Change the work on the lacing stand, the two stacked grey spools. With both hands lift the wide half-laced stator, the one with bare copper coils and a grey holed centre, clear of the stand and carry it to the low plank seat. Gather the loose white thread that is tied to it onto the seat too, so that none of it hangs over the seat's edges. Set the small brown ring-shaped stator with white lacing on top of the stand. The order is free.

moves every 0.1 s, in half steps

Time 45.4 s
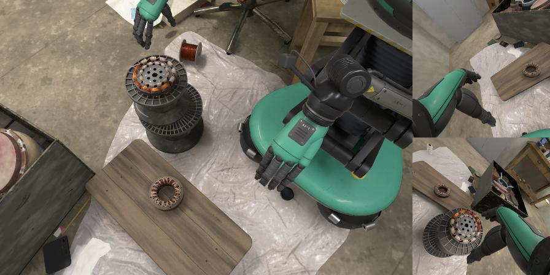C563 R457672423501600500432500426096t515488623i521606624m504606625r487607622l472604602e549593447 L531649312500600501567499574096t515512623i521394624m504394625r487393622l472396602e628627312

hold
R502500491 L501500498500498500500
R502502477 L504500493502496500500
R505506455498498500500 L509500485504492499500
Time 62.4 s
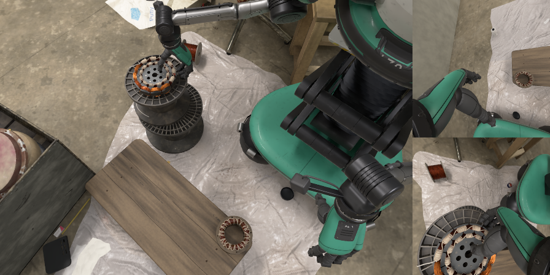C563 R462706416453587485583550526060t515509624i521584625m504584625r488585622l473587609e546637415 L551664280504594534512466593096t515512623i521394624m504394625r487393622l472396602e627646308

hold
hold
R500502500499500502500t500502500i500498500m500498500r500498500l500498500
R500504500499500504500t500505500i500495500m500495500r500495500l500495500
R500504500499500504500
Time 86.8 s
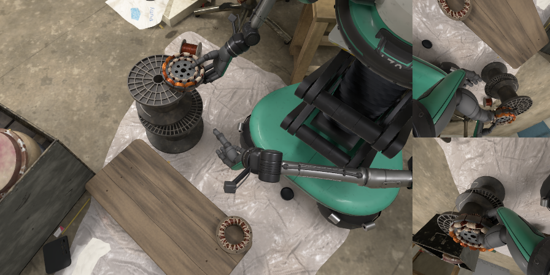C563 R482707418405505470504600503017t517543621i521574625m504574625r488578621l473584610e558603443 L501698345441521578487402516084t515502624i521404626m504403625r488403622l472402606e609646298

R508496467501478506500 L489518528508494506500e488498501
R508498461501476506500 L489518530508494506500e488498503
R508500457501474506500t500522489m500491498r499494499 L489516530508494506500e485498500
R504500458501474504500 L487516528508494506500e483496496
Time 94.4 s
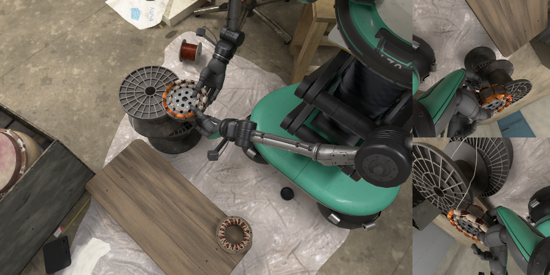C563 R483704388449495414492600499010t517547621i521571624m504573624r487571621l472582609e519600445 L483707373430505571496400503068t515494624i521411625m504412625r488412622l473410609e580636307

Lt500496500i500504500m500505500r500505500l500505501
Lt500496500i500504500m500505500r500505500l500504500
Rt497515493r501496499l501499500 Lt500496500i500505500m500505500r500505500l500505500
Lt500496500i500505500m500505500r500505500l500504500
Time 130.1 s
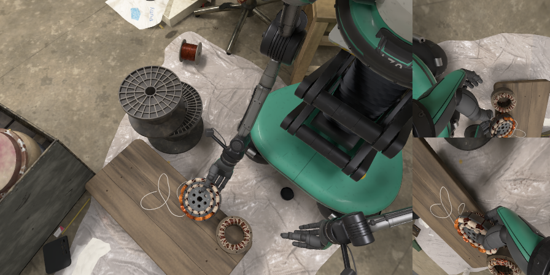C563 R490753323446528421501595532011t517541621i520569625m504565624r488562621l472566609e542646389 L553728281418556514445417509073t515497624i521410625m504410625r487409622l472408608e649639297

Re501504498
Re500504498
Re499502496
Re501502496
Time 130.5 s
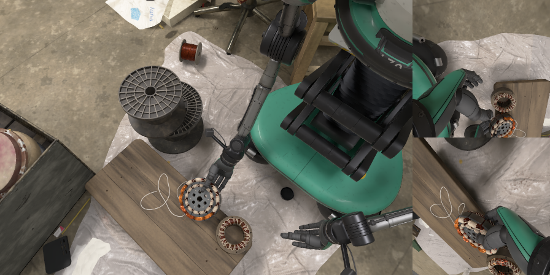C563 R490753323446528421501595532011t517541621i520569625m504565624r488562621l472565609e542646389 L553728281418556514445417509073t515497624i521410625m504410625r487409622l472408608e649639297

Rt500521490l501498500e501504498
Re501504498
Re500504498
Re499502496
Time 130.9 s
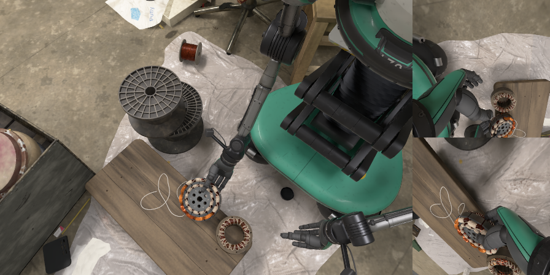C563 R490753323446528421501595532011t517541621i520569625m504565624r488562621l473565610e542646389 L553728281418556514445417509073t515497624i521410625m504410625r487409622l472408608e649639297

Rt500520490r500499500e501502496
R500502500t500510496i500492498m500495499l500499500e499502496
R500504500498502500500t500499500i500500501m500499500r500501500l500501500e495502497
R500506500497502497500i500501500m500501500e489502499
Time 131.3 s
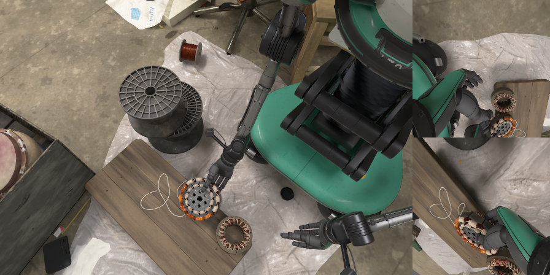C563 R490754323446527421501595531014t517540621i520572625m504566625r488563621l472566610e541646389 L553728281418556514445417509073t515497624i521410625m504410625r487409622l472408608e649639297

R500506500497502495500t500498500i500501500m500502500r500502500l500502500e485500498
R500508500497502495500t500498500r500502500l500502500e481500499
R500508502497502495500t500496501i500501500m500502500r500503500l501502500
R502508501496502493500t499484502i501507500m500509500r500507500l500507500
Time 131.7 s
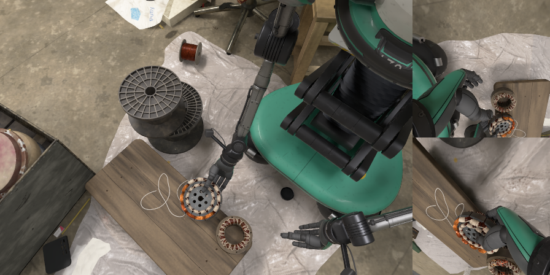C563 R490756324446527421505596529020t517537621i520576625m504569625r488567621l472573610e537646389 L553728281418556514445417509073t515497624i521410625m504410625r487409622l472408608e650639297

R500508500496502493500t498477503i501515500m500513500r500514500l501513499
R500508502496502493500t498473502i501521499m500521499r500521500l500520497
R501508504496502493500t499475502i501525498m500519500r500527498l501517496
R503508503496502493500t500478500i501522496m500517500r500521499l503513495
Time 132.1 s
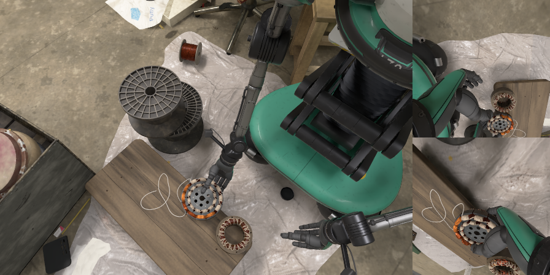C563 R491757324445527421510596526076t515507625i522603624m504592625r488593621l470600605e533646388 L553728281418556514445417509073t515497624i521410625m504410625r487409622l472408608e650639297

R502510501496502493500t500486500i500514497m500508501r500511500l505507496
R500508500496502493500i500506498r500502501l505505496
R500508502496502493500i499500500m500501500l504502498
R503508505498502492500i499495502m501500500l502500500
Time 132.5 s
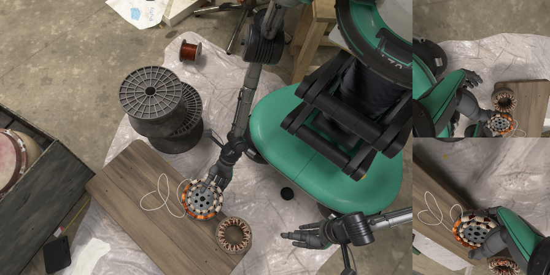C563 R491759324445526421514596523093t515496624i522612622m504598625r488598621l474606601e529646387 L553728281418556514445417509073t515497624i521410625m504410625r487409622l472408608e650639297

R510506514i498494502m500500499l500496503
R511504520503496497500i499492503m500499500l499494504
R508502523505492497500i500492503l498496503
R500504525509488496500i500493502l498495503
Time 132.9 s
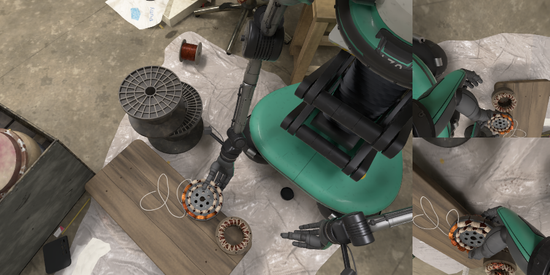C563 R493760328449531420516595526088t515497624i521603625m504597625r488598622l473601604e529645390 L553728281418556514445417509073t515497624i521410625m504410625r487409622l472408608e650639297

R492502518511482495500i500494501
R489500515513480493500i500495500e540502504
R487500516516478492500e560504491
R490502525520478491500i500499500e545504489
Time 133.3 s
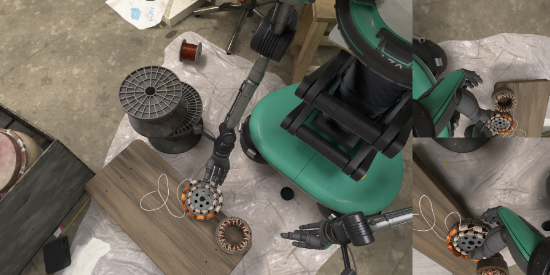C563 R491761331464542417517591538086t515496624i521597625m504597625r488598622l472598606e536646391 L553728281418556514445417509073t515497624i521410625m504410625r487409622l472408608e650639297

R487498520525482492500
R489494513527486491500
R489492507529486491500
R490488502527488491500
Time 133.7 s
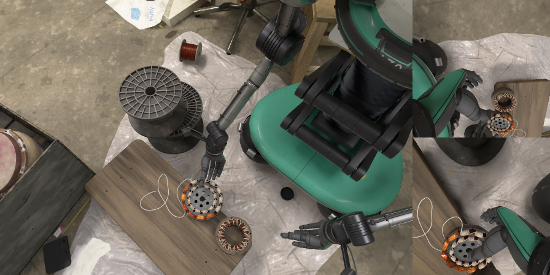C563 R490760335477560423517580557086t515496624i521597626m504597625r488598622l472598606e540646389 L553728281418556514445417509073t515497624i521410625m504410625r487409622l472408608e650639297

R495484497523498492500
R503480495521508493500
R508476492517518494500e520498491
R512474489514524497500e518498497
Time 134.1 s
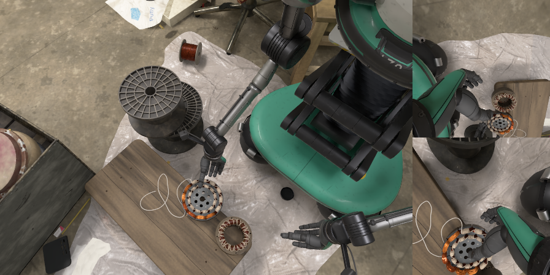C563 R491757334475571434526570566086t515496624i521597626m504597625r488598622l472598606e543646387 L553728281418556514445417509073t515497624i521410625m504410625r487409622l472408608e650639297

R512478489510524498500e515498500
R508484492506518499500e510500499
R505492497504510499500e504500501
hold
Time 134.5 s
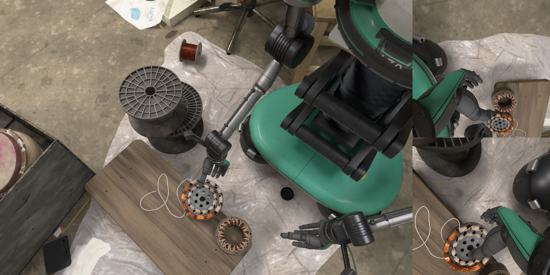C563 R492754333469574441534567566086t515496624i521597626m504597625r488598622l472598606e545646387 L553728281418556514445417509073t515497624i521410625m504410625r487409622l472408608e649639297

hold
hold
R496500491t500506500i500495500m500494500r500494500l501495502
R491500482500502500500t500511500i500489500m500489500r500489500l501490503e485502489
R488502470500504500500t500512500i500489500m500488500r500488500l500490503e479504481
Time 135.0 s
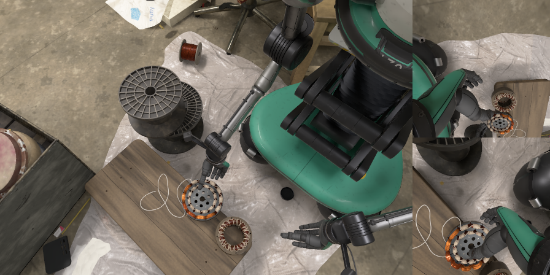C563 R491754331469574441534567566075t515502625i521592626m504592625r488593622l473593608e544646385 L553728281418556514445417509073t515497624i521410625m504410625r487409622l472408608e650639297

R485504465500506500500t500503500i500499500m500499500r500494500l500496501e476504471
R480504455498506500500t500505500i500499500m500497500r500497500l500498500e471502466
R479502452496506501500m500498500r500499500e468500463
R480504454498506500500t500506500i500496500m500495500l500497500e466500465
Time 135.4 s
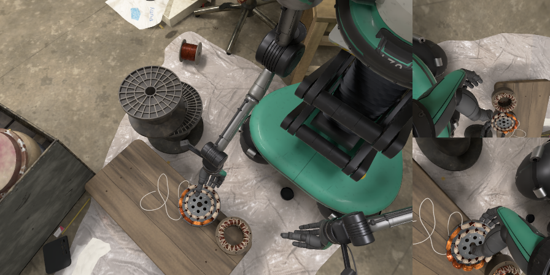C563 R488755324466575443537566565065t515509625i521588626m504591625r488587621l473587609e538646380 L553728281418556514445417509073t515497624i521410625m504410625r487409622l472408608e650639297

R480504455498506500500m500495500e468500463
R482504463498506500500t500504500i500496500m500494500l500497500
R488500470t500504500i500496500m500494500l500497500
R493498481i500496500
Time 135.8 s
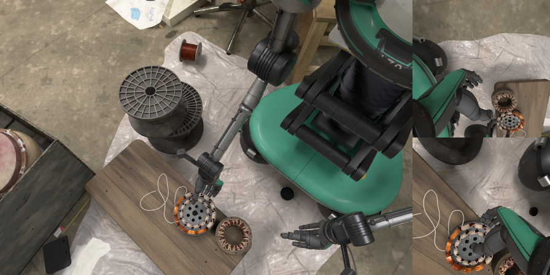C563 R485756318465575444540566564058t515514625i521585625m504587625r488586621l473583609e533646373 L553728281418556514445417509073t515497624i521410625m504410625r487409622l472408608e650639297

Rt500497500i500498500r500497500l500502500
Ri500498500m500495500
hold
R497498495t500498500i500497500m499494500l500501500 Lt500496500i500503500m500503500r500502500l500503501
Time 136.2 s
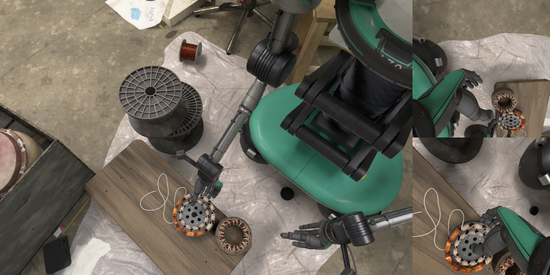C563 R485756317465575444540566563059t515511625i521585625m504587625r488585621l472585609e533646372 L553728281418556514445417509073t515497624i521410625m504410625r487409622l472408608e650639297

R493498489498498500500m499493500 Lt500494500i500505500m500505500r500504500l500505501
R490498484498496500500 Li500505500
R487496481499494502500i500497500m500493500 Lt500490500i500504500r500504500
R487494483499492502500m500493499 L500502500t500499500i500501500r500501500
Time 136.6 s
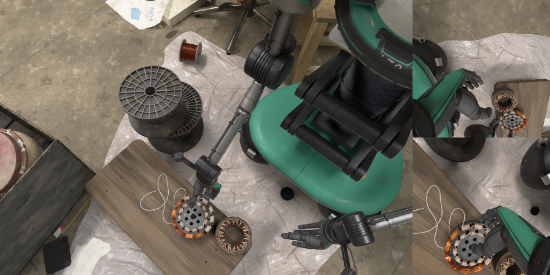C563 R484756315466575443538566565058t515511625i521584625m504583626r488584621l472586609e531646371 L553728281418556514445417509061t515491624i521415625m504414625r487413622l472413609e650639297

R493484489498488500500r500499500 L495508503500498500500r500501500
R497468497498484500500 L487516505500496500500
R505448503500476500500i500495500m500499500 L482526509500494500500e470514528
R514436505502470500500m500502500 L478534510500492500500e459518541
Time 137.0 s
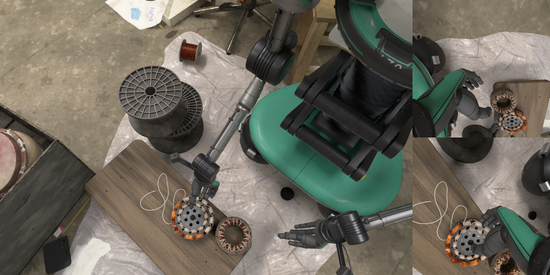C563 R483750314473575439530566569055t515511625i521582625m504579625r488584621l472586609e533646375 L550731282418556512445417508061t515491624i521415625m504414625r487414622l472413609e646641300

R531444498502466500500i500501500m500504500 L476538512500490500500
R549462483501464498500m500504500 L474538511500490500500
R565486465501468498500 L473538509500490498500
R578502451500472500500i500501500e505500495 L471538509500490498500
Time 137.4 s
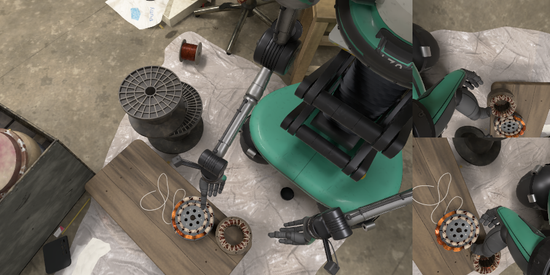C563 R493742311489576436513565575057t515511625i521583625m504583625r488584621l472586609e538646381 L545739284417556506444417503061t515491624i521415625m504414625r487414622l472413609e636644306

R583510444500474500500e493500489 L474538511500490500500
R580512449502476500500e481500484 L474536511500490500500
R568510458502482500500e483500482 L480530509500492498500
R548506469500486500500e490500484 L485520508500494498500e472502497
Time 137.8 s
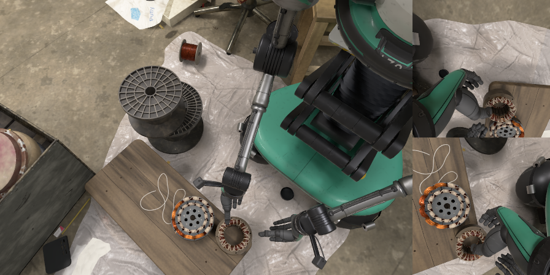C563 R510745301499577436500564577057t515511625i521583625m504583625r488584621l472586609e536647378 L539747286417556501444417500061t515491624i521415625m504414625r487414622l472413609e626646308

R525502483 L493510504e488502493
Le497500495
L500500500500500500500
hold
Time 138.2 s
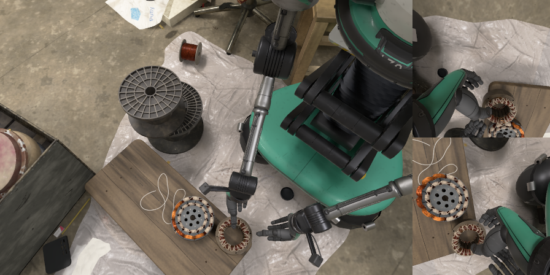C563 R513745299501577436498564576057t515511625i521583625m504583625r488584621l472586609e535646377 L538749287417556499444417499061t515491624i521415625m504414625r487414622l472413609e625646307

hold
hold
Le504500493
Le506500476
L500498500e508498465
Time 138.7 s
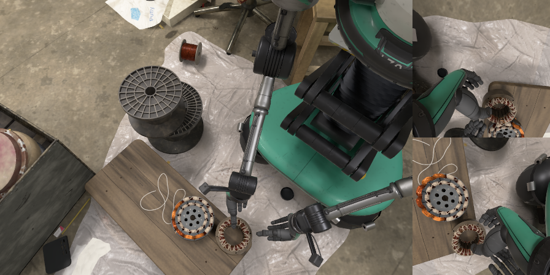C563 R513745299501577436498564576057t515511625i521583625m504583625r488584621l472586609e535647377 L538748287417556499444417499061t515491624i521415625m504414625r487414622l472413609e625646304

Le506498459
R502502500 L498500500e503498462
R502508500 L494506501e492500475
R500516500 L486512503e477500491
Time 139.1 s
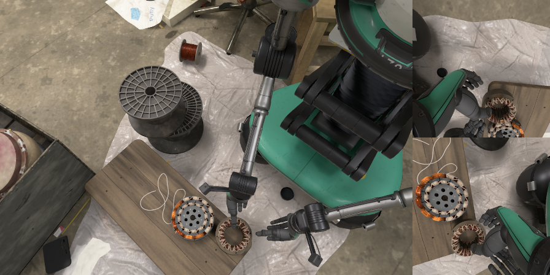C563 R513746299501577436498564576057t515511625i521583625m504583625r488584621l472586609e535647376 L538749287417556499444417499061t515491624i521415625m504414625r487414622l472413609e626646298

R498528500 L476518504e461502500
R498536500 L469524506
R500538500 L467526507
R498536499 L466524505
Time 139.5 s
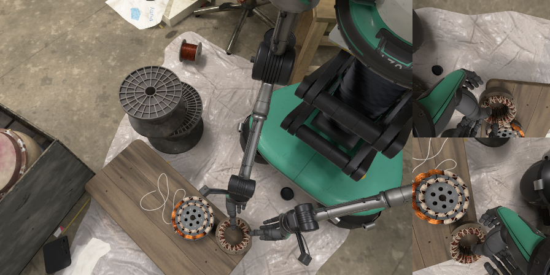C563 R513753298501576436498565576057t515511625i521583625m504583625r488584621l472586609e534646371 L532754288417556499444417499061t515491624i521415625m504414625r487414622l472413609e615646298

R500532498 L471522501
R501528498e483492465 L477518500
R501520498e482494471 L484514500
R498512499e487494481 L488508501
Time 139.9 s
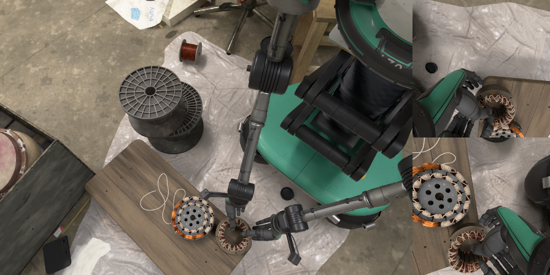C563 R513759298501576436498565576057t515511625i521583625m504583625r488584621l472586609e531645364 L526758288417556500444417500061t515491624i521415625m504414625r487414622l472413609e604645298

R500506500
hold
L500500498500498500500
hold
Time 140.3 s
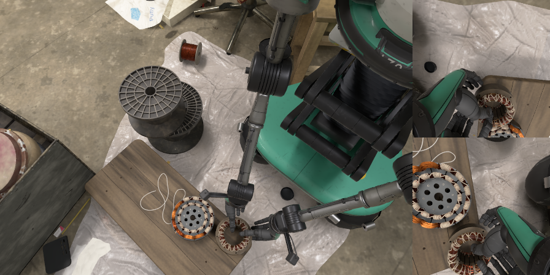C563 R513760298501576436498564576057t515511625i521583625m504583625r488584621l472586609e530644363 L526758288417556499444417499061t515491624i521416625m504414625r487414622l472413609e602644298

L500498500
hold
hold
hold
L500500500
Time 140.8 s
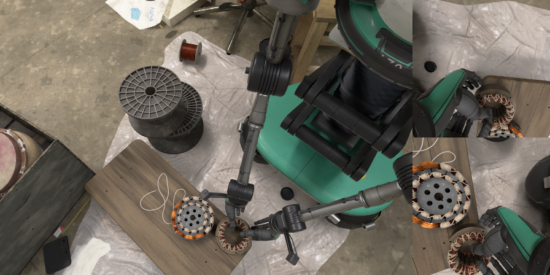C563 R513760298501577436498564576057t515511625i521583625m504583625r488584621l472586609e530644363 L526758288417556499444417499061t515491624i521415625m504414625r487414622l472413609e602644298

R500500500 L498502500
hold
hold
R500500500l500498500 Lt500499500i500501500l500501500
Rt500505500i500495500m500495500r500495500l500494500 Lt500494500i500505500m500505500r500505500l500505500
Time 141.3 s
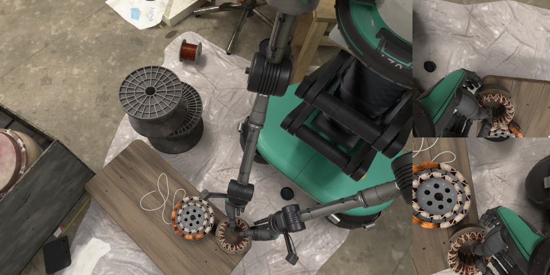C563 R513760298501577436498564577057t515511625i521583625m504583625r488584621l472585609e530644362 L525758288417556499444417499061t515491624i521416625m504414625r487414622l472413609e601644298

Rl500494500 Ll500505500
Ri500495500m500495500r500495500l500494500 Lt500495500i500505500m500505500l500505500
Rt500504500i500495500m500495500r500495500l500494500 Lt500496500i500505500m500505500r500505500l500505500
Rt500504500i500495500m500495500r500495500l500494500 Lt500496500i500505500m500505500r500505500l500505500
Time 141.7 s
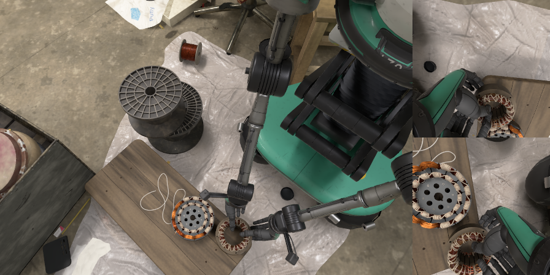C563 R513760298501577436498564576047t515516625i521577625m504577625r488578621l472578609e530644362 L525759288417556499444417499049t515485624i521422625m504420625r487419622l472420609e601644298

Rt500504500i500495500m500495500r500495500l500494500 Li500505500m500505500r500505500l500505500
Rt500504500i500495500m500495500r500495500l500494500 Lt500501500i500499500m500505500r500506500l500505500
Rt500499500i500495500m501500500r500495500l500494500 Lt500499500i500501500m500501500r500506500
Rt500506499i500497500m500499500r500495500l500498500 Lt501486498i500507499m500503499
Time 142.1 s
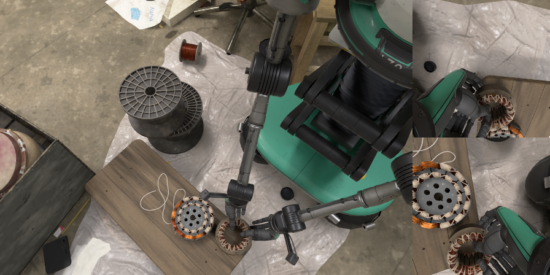C563 R513760298501577436498564577040t515518625i521572626m504573625r488571622l472570609e530644362 L526759288417556499444417499047t515485624i521423626m504424626r487427622l472426609e601644298

Rt501519496i500491498m500496499 Lt502473494i500515497m500506498
Rt502531491i499486496m500492498 Lt502467491i499518496m501509497
Rt503531490i499483495m500490497 Lm501510497
Rt503529491i499480494m500488496r500495499l500499500 Li499519496m501512497r500504499l500503500
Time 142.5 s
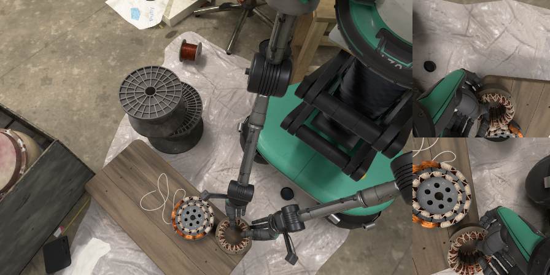C563 R513760298501577436498564577034t515524623i521573625m504574625r488569622l472570609e530644362 L525759288417556499444417499041t515480624i521424625m504424625r487428622l472426609e600644298

R499500502t503526492 Lm500512497
Rm501487496 Ll500502500
Rr500495499 Lt502470491i500519496
hold
R497494503 L500494500
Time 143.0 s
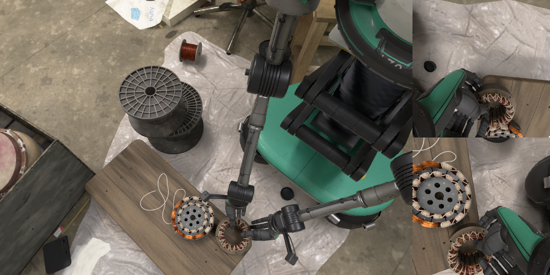C563 R513760298501577437497563577034t515524623i521572625m504573625r487568622l472569609e530644361 L525759288417556499444417499041t516480624i521424625m504424625r487429622l472429609e600644298

R495484503498502499500 L498484500500502500500
R493468504498504499500 L496468501500504502500
R490452502496506501500 L491454498499504502500e550510508
R487440505496506501500 L487442499499504502500
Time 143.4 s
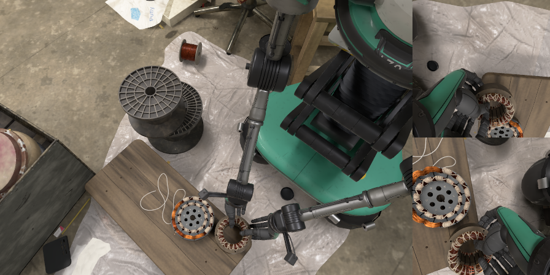C563 R512755298500578437499563578034t515525623i521572625m504574625r487568622l472569609e531645368 L524753289418557501443418500041t515480624i521424625m504424625r487429622l472429609e607645299

R482428509496506501500 L482432503500506502500
R475420517496508501500e499504575 L472424511500508502500
R466416529496510501500 L462420522499508504500
R463422540497514503500r501494498 L455428532500514506500
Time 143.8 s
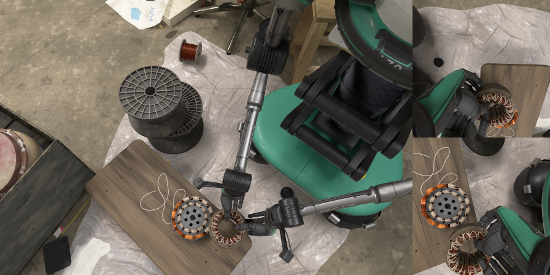C563 R507740302497578437503563578034t515525623i521573625m504574625r487568622l472569609e531646382 L519738291418557505443418503041t515480624i521424625m504424625r487428622l472429609e615646300

R461424551498522507500 L450440538502522510500
R457432558499526511500 L445448545503524512500e483498492
R452434562499524511500e527490557 L441448552502524510500e476496494
R450436564496524509500t503526493i499479494r501496499e538490550 L438448555502524510500r501505499e466494490
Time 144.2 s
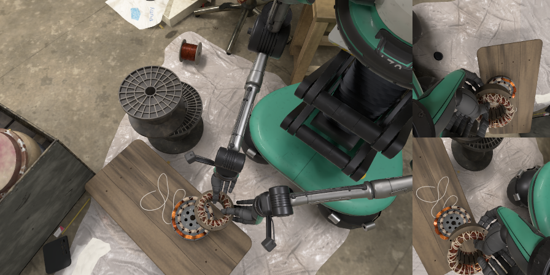C563 R498727313483578440512562578034t515525623i521573625m504574625r487567621l472569609e534645394 L507726301417551520450414511041t515480624i521424625m504424625r487429621l472429609e612646300

R451436568496524509500e539488546 L436448558502524510500e463494491
R453438568499526511500e541488539 L438450557502524510500e460494496
R456440571499528513500e547488529 L441454559502526510500e458492496
R464446575499526511500e549486531 L447460565502526510500e456488482
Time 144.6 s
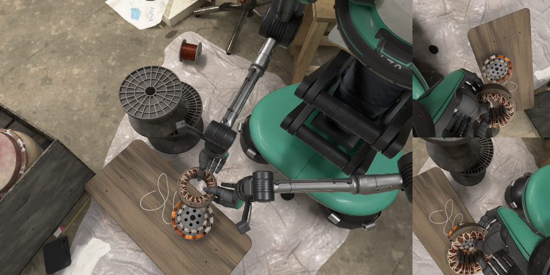C563 R487715328467577446522562575034t515524623i521573625m504574626r488567621l472569609e543643402 L494716314418545536458411517041t516480624i521425625m504424625r487429621l472429609e603645299

R470450584499522511500e544480536 L455464574504522509500e453484471
R480458590501520510500e547476539 L463472582504520509500e453480471
R487464594501522512500e551474537 L470478586504520509500e448478476
R492470597503524512500e559472530 L475484589506522509500e446476483
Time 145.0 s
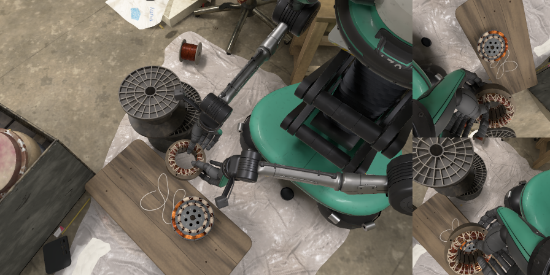C563 R482708347454576454530561573034t515525623i521573625m504574626r488567621l472569609e552639409 L485709332422539550467408521040t516480624i521425625m504424625r487429621l472429609e593641293

R494472599503524512500e565472519 L477486588507524511500e442472490
R497476594501520510500e557470521 L483490585506520509500e450476507
R501482586500514506500e539468531 L489494579503512503500e462484528
R503488578t505526492m500486495r500496499e526466539 L496498571500506500500
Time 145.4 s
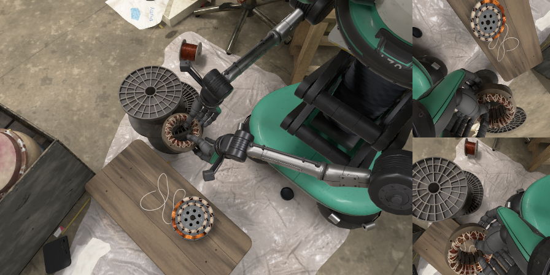C563 R480705366445575464537561570034t514525623i521573625m504574626r488568621l472569609e563633413 L482706351428533561475405521040t516480624i521425625m504424625r487429621l472429609e583636295

R503490569497504503500e520466538 L497500563500504500500
R505492559 L501502551
R507492550497502503500 L503502543500502500500
R506492540497502503500 L502504532
